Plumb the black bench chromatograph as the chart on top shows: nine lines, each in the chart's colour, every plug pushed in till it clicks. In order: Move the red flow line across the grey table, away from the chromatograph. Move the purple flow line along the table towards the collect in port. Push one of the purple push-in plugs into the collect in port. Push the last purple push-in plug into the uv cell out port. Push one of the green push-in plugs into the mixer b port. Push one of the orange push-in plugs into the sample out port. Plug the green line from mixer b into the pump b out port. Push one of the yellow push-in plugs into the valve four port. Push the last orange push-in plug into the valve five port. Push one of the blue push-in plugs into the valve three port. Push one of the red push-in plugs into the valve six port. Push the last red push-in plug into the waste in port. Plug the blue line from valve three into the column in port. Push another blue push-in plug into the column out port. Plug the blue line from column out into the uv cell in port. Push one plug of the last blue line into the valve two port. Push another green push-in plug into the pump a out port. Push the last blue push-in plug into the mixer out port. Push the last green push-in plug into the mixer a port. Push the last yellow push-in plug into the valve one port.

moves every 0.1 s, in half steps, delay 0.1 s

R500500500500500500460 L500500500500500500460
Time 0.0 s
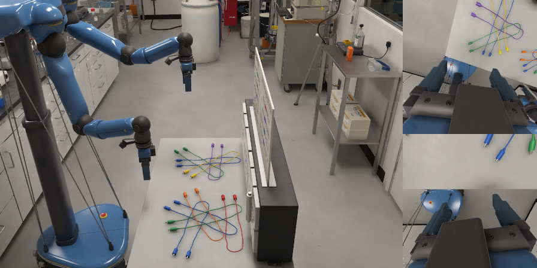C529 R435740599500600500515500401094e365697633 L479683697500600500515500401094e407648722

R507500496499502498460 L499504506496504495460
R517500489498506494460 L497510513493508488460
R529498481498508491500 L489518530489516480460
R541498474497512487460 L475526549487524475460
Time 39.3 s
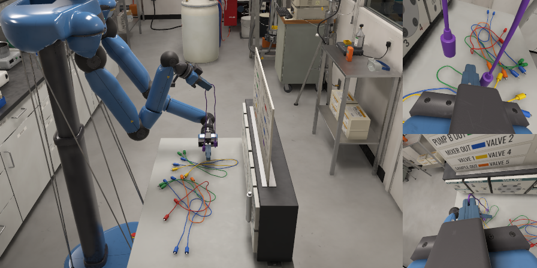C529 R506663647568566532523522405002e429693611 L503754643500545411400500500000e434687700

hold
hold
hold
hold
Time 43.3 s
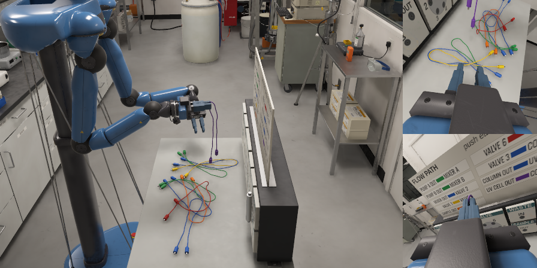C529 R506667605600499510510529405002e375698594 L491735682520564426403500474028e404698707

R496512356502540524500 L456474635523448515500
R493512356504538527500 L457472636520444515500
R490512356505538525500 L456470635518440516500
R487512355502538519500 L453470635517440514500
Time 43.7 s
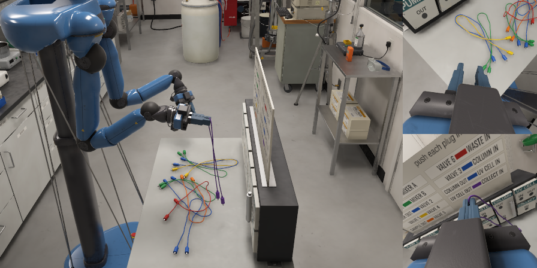C529 R505669574597516482478529407002e379698599 L481728711538578450423497437028e390700705

R486512357504538515500 L452470627513442513500
R485512359509536521500 L453472613512448511500
R489516370515532531500 L460478590509458508500
R495526387524526545500 L474486560505472506500
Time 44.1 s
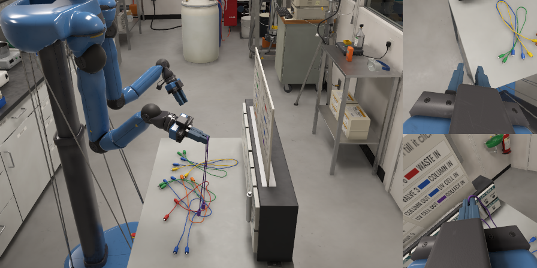C529 R502672543586531459451529418002e392700598 L470721738547585476455499411028e387700703

R499540408530520555500 L486492537504482505500
R507576452535510562500 L495496519503490503500
R517612499538500562500 L498500507
R525622537535490559500
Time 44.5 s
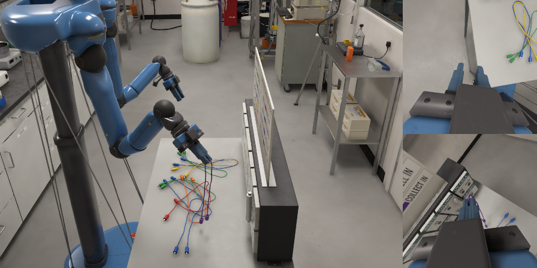C529 R503686528559571463432521430002e416697583 L467720745547587483466500406028e387700704

R528614562532484554500
R531606575525482547500
R533600581518480537500
R534596586515478531500
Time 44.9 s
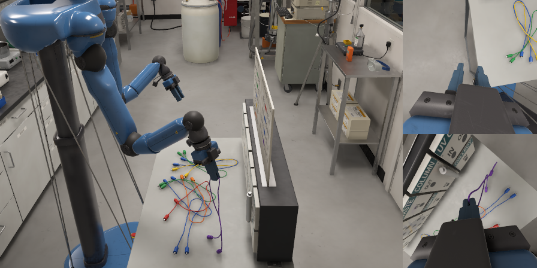C529 R510711542529595486434509425002e428693580 L467720745547587483466500406028e387700704

R533592587513478528500
R531590585508478519500
R531592585504478507500
R529592585501480502500
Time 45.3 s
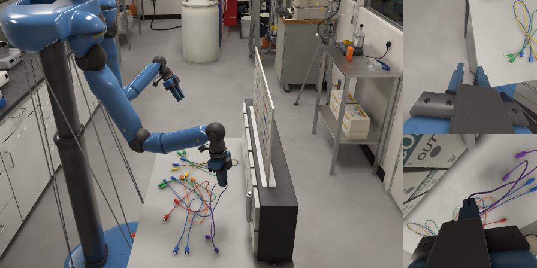C529 R517733561512599497446503416002e435691584 L467720745547587483466500406028e387700704

R526594588502480499500
R526594588501480494500
R526594585500480490500
R525590581499480486500
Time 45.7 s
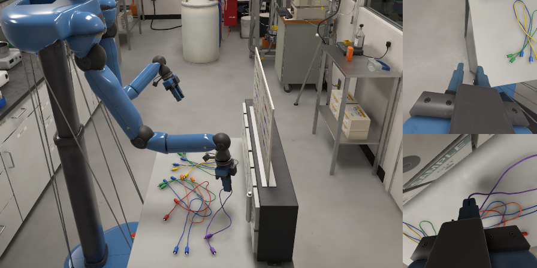C529 R523754581513599499460504408002e436691590 L467720745547587483466500406028e387700704

R524582576499482483500
R519562557500488487500
R511538535502492493500
R506516516502496496500
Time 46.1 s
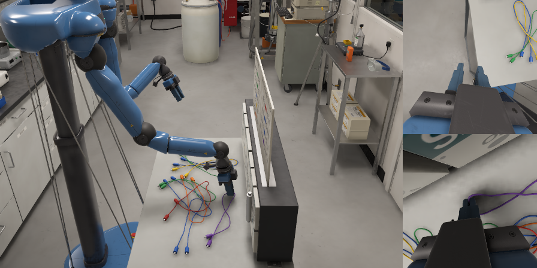C529 R527770596521598500471506404002e438690596 L467720745547587483466500406028e387700704

hold
R502500499
hold
hold
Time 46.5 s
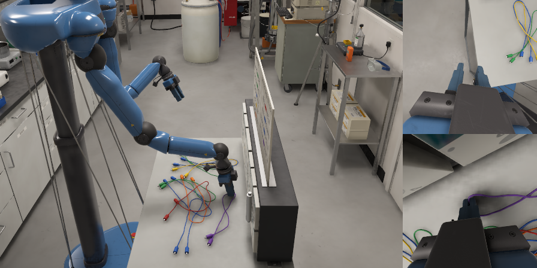C529 R528772597522598500473507404002e438690596 L467720745547587483466500406028e387700704

R497496503502510499500
R494494502506524498500
R490492503509538498500
R487490506513552500500
